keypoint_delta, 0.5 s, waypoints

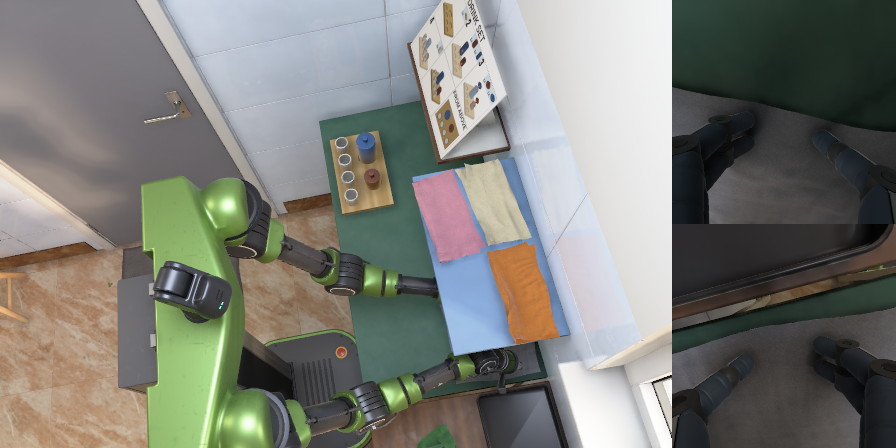R 247 1808 269, 0 100 0, -100 0 0, 53, tips 0 -36 145, 12 34 146, -12 34 147. L 222 1808 467, -1 100 0, 97 1 24, 53, tips 0 35 145, 12 -35 147, -12 -34 147. Base. Camera 1825, -12 91 39, 99 13 0

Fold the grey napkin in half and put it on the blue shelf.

R500505500504500500495500500t500500500i500500500m500500500 L499505500504500500495499498t500501500i500501500m500500500 B500500500
